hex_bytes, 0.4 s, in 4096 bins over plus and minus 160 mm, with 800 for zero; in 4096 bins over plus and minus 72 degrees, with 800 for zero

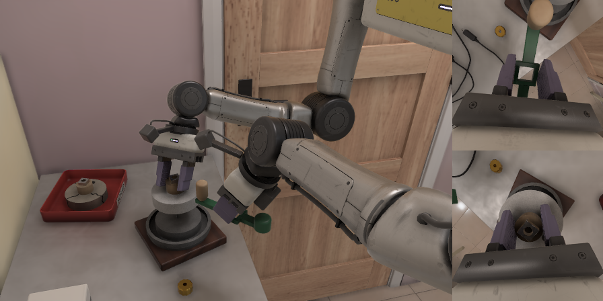R -109 454 642, -17 87 -47, -94 1 35, 37. L 9 423 529, -40 88 26, 55 0 84, 34. Base. Camera 611, 0 51 86, 100 0 0

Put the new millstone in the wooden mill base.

7997FC8BF800800800B31800800800800800800B53800800800
